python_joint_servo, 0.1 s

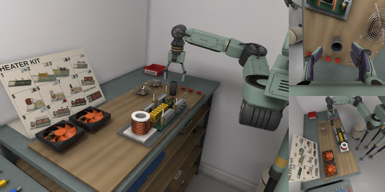R joints 79 106 -80 89 -74 100 -94, 679 -284 119, 0 0 -100, 96 29 0, 82. Torso joints 619. Base. Camera 203 724 514, 50 -75 -42, -82 -57 4
arm.servo_j([1.374, 1.847, -1.392, 1.552, -1.294, 1.745, -1.635])
arm.gripper.move(0.082)
torso.move(0.619)
base.move(0.000, 0.000, 0.000)

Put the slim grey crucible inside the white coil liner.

arm.servo_j([1.380, 1.832, -1.405, 1.571, -1.306, 1.729, -1.628])
arm.gripper.move(0.052)
